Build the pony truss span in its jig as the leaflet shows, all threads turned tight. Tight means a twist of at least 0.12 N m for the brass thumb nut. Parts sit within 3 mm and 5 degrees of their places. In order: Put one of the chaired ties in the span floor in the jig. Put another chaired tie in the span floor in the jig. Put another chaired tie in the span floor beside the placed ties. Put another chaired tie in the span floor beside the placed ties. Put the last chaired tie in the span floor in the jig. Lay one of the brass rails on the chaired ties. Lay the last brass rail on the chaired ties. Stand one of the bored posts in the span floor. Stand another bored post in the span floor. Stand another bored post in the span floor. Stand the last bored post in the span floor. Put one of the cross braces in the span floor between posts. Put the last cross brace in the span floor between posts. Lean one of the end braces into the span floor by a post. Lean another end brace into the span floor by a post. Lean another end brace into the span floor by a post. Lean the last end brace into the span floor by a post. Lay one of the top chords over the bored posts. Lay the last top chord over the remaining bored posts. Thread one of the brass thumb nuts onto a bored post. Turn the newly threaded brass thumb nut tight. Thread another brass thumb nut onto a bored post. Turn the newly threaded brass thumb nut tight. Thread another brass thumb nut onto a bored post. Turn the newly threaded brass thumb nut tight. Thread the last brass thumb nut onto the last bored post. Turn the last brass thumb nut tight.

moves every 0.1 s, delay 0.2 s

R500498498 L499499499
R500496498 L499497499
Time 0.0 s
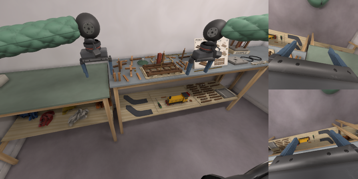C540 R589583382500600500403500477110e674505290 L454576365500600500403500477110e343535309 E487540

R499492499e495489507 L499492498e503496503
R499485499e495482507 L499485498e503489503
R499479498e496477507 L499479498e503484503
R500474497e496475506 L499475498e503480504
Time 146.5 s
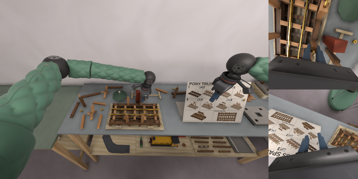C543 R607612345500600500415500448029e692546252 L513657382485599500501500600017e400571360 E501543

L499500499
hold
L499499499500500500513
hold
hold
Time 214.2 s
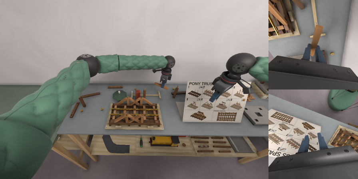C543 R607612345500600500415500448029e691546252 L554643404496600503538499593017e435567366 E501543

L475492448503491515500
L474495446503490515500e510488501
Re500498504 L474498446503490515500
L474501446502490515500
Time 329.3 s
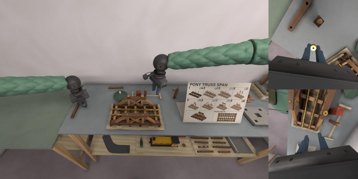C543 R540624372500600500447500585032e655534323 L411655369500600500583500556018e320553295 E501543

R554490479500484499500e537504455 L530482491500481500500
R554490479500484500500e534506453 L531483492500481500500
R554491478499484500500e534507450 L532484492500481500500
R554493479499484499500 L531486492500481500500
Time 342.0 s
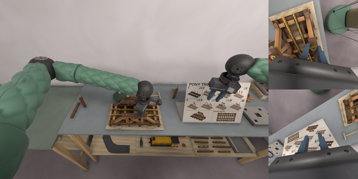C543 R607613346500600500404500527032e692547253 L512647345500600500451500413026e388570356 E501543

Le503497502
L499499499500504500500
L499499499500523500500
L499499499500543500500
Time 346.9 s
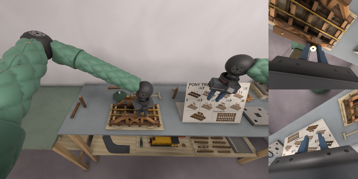C543 R607614346500600500404500527032e692548253 L512647345500600500591500541026e395546360 E501543

L499498499500444500500
L499497499500443500500
L498501498500443500500
L499499499500443500500e498515500
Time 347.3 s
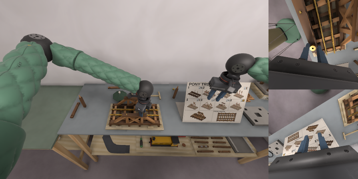C543 R607613346500600500404500527032e692548253 L512647345500600500533500594026e393549359 E501543

L499499499500444500500
L499499499500445500500e500511501
L499499498500443500500
L499498499500443500500
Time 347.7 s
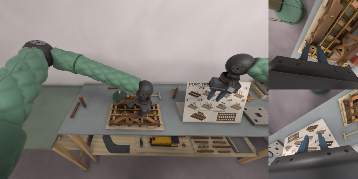C543 R607613346500600500404500527032e692548252 L512647345500600500454500589026e392554359 E501543

L499499499500444500500e497516499
L499500499500445500500
L499499499500443500500e498514499
L499499498500443500500
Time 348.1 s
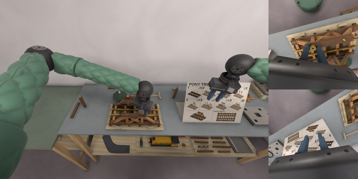C543 R607614346500600500404500527032e692548253 L512647345500600500404500527026e390561358 E501543

L499498499501443500500e500514499
L499499499501444500500
L499499499500443500500e498516498
L499499499500447499500
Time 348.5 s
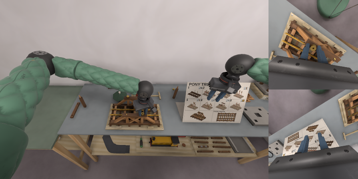C543 R607613346500600500404500527032e692548252 L512647345500600500415500448026e389566357 E501543

L499499499500467500500e500507500
L499500498500487500500
hold
L499498499500500500474
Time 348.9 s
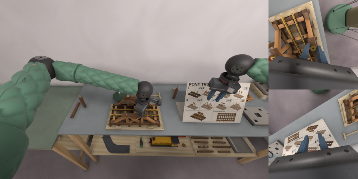C543 R607613346500600500404500527032e692548253 L512647345500600500451500413026e388569357 E501543

hold
hold
L499499499
L499499499501504500500
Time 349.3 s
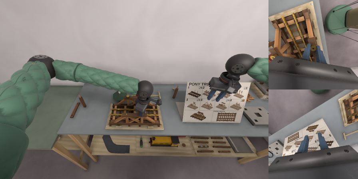C543 R607613346500600500404500527032e692548253 L512647345500600500451500413019e388569357 E501543

L499499499500523500500
L499499499500544500500
L499499499500553500500e504488503
L499499499500556500500
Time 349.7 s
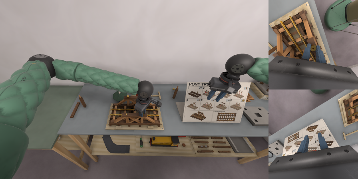C543 R607613346500600500404500527032e692548253 L512647345500600500426500433019e389567357 E501543

L499499499500556500500e506485504
L499499499500556500500
L499499499500555500500e507487503
L499499499500557500500
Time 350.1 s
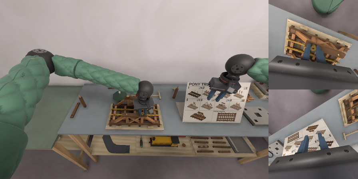C543 R607612346500600500404500527032e692547253 L512645345500600500400500507019e390560358 E501543

L499499499500557500500
L499499499500555500500e506489503
L498499499500557500500
L498499499500556500500e505489502
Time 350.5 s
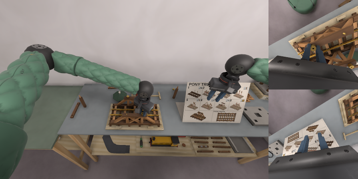C543 R607613346500600500404500527032e692548253 L512647345500600500438500578019e392555359 E501543

L498499499500555500500
L498499499500555500500e507489502
L498499499500556500500
L498499499500557500500
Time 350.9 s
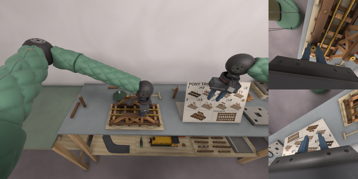C543 R607613346500600500404500527032e692547253 L512647345500600500514500599019e393550359 E501543

L498499500500557500500e506491502
Re499499505 L499499500500556500500
L499499500500556500500
L499499499501555499500e506492501
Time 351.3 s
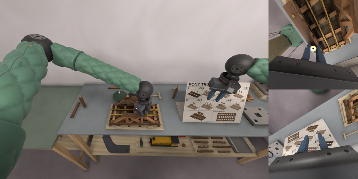C543 R607614346500600500404500527032e692548253 L512648345500600500583500556018e395546360 E501543

L499499499501556499500
L499499499500557500500
L499499499500556500500e507494501
L499499499500556500500
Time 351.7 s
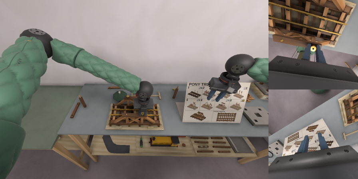C543 R607613346500600500404500527032e692548253 L512647345500600500598500478018e397542360 E501543

L499499499501557500500e508492501
L499499499500556500500
L498499499500556500500e505493502
L498499499500553500510
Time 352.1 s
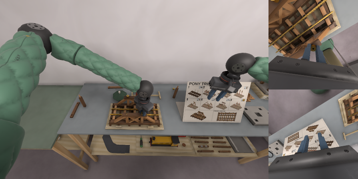C543 R607612346500600500404500527032e692547253 L512646345500600500551500414018e399537360 E501543

L499498499500534500508
L498498499500514500500
hold
hold
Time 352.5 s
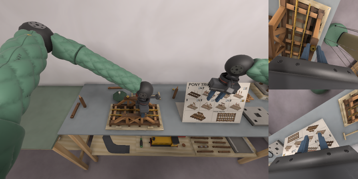C543 R607614346500600500404500527032e692548253 L512648345500600500503500400026e399536360 E501543

hold
L500499499500477500500e502504501
L500499499500454500500
L499499499500445500500
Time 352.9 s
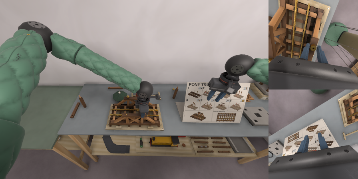C543 R607614346500600500404500527032e692548253 L512647345500600500515500401026e400536360 E501543

L499498499501444500500e499510501
L498499499501443500500
L499499498500443500500e500512501
L499499498500443500500
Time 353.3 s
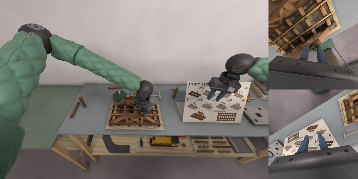C543 R607613346500600500404500527032e692547253 L512646345500600500582500442026e398538360 E501543

L499499499500444500500e499512501
L499499499500443500500
L499499499500444500500e499511501
L499499499500444500500
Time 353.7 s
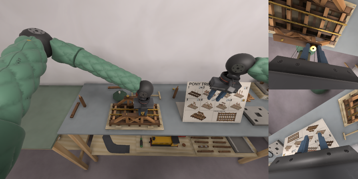C543 R607613346500600500404500527032e692548253 L512646345500600500598500521026e396543360 E501543

L499499499501443500500
L499500499500444500500e499514500
L499499499500443500500
L499498499500444500500
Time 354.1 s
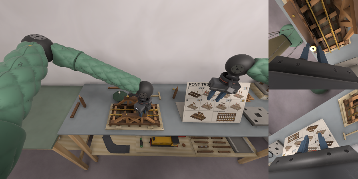C543 R607613346500600500404500527032e692548253 L512647345500600500551500586026e394548359 E501543

L499498498500444500500e499513500
L499499498500444500500
L499499499500444500500e500513500
L499499499500443500500
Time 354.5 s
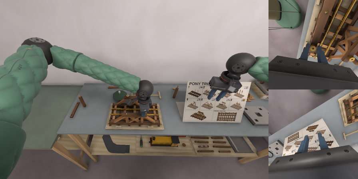C543 R607612346500600500404500527032e692548252 L512646345500600500473500596026e393552359 E501543

L499499499500443500500
L499499499500444500500e498515499
L498499499500444500500
L499499499501443500500e498514499
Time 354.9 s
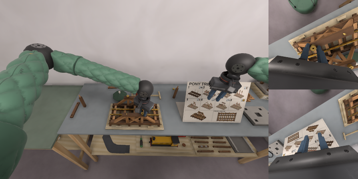C543 R607613346500600500404500527032e692548253 L512647345500600499411500546026e391558358 E501543

L499500498500444500500e499515499
L500498499500444500500
L499499499500445500500e500514499
L499499499500444500500
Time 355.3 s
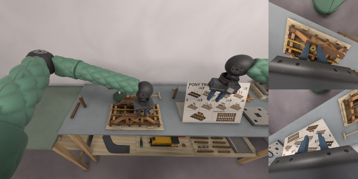C543 R607614346500600500404500527032e692548253 L512647345500600500406500465026e389564358 E501543

L499499499500447500500
L499498499501466500500
L498499498501487500500
hold
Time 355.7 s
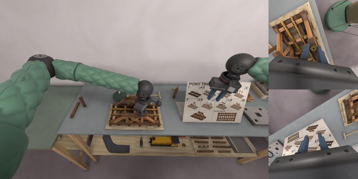C543 R607613346500600500404500527032e692548252 L512646345500600500449500414026e388569357 E501543

L499499499500500500474
hold
hold
L499499499
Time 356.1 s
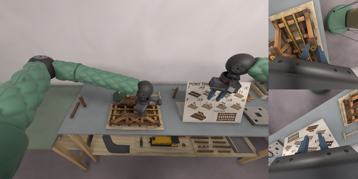C543 R607613346500600500404500527032e692548253 L512646345500600500451500413019e388569357 E501543

L499499499500504500500
L499499499500523500500e503494502
L499499499500543500500e504488503
L499499499500554500500
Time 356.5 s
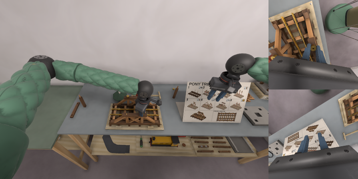C543 R607613346500600500404500527032e692548253 L512647345500600500440500420019e388568357 E501543

L499499499500556500500e506485504
L499499499500556500500
L499499499500557500500
L499499499500557500500e507487503
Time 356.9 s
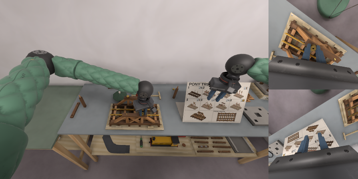C543 R607612346500600500404500527032e692548253 L512646345500600500401500486019e390561358 E501543

L499499499500557500500
L499499499500556500500
L498499499500556500500e506489503
L498499499500556500500
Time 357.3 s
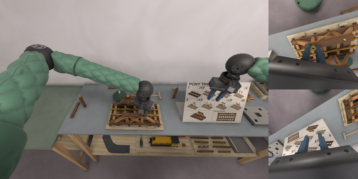C543 R607613346500600500404500527032e692548253 L512647345500600500423500564019e391556359 E501543

L498499499500557500500e507489502
Re499498505 L498499499500556500500
L498499499501557500500
L498499500501556500500
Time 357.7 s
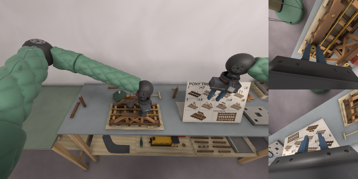C543 R607612346500600500404500527032e692547253 L512646345500600499494501600019e393550359 E501543

L498499499500557500500e507491502
L498499500500556500500
L499499499500556500500e508491502
L499499499501557500500
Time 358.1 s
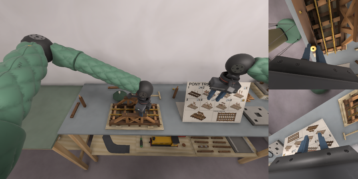C543 R607613346500600500404500527032e692547253 L512647345500600500568500573018e395546360 E501543

L499499499501557500500e508490502
Re499500505 L499499499500556500500
L499499499500556500500
L499499499500557500500e506494501
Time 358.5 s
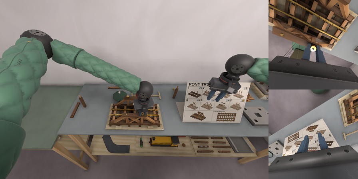C543 R607613346500600500404500527032e692547253 L512647345500600500600500500018e397542360 E501543

L499499499500557500500
L499499499500557500500e507491502
L498499499500557500500
L498499499500555500500
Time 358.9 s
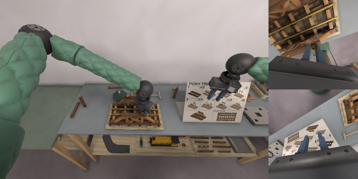C543 R607613346500600500404500527032e692547253 L512647345500600500567500426018e398538360 E501543

L498499499500553500510e505495501
L498499499500534500508
L498498499
L499498499500502499500
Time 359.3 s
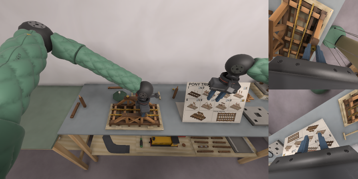C543 R607613346500600500404500527032e692547253 L512647345500600500505500400028e400535360 E501543

L499498499
hold
hold
hold
